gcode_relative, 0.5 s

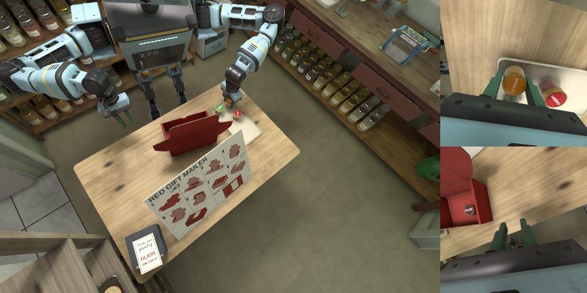R 461 -231 146, 33 17 -93, 6 -99 -16, 28. L 432 263 35, 0 1 -100, 97 26 0, 47. Base. Camera 988 -118 950, -34 24 -91, 38 92 10

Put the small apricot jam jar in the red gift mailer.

T2 G91 G1 X0.4 Y-0.3 Z24.6 A0.0 B0.0 C0.0 S38.4
